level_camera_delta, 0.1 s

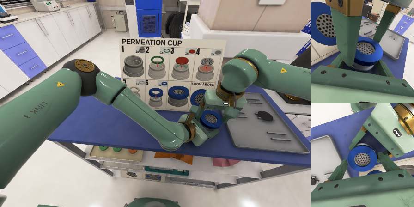R 220 353 246, 0 100 -1, -99 0 13, 92. L 216 393 245, 81 37 45, 48 -1 -88, 78. Base. Camera 1308, 0 74 67, 100 0 0

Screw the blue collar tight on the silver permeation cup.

R500500501500445500500 L500500500500500500491
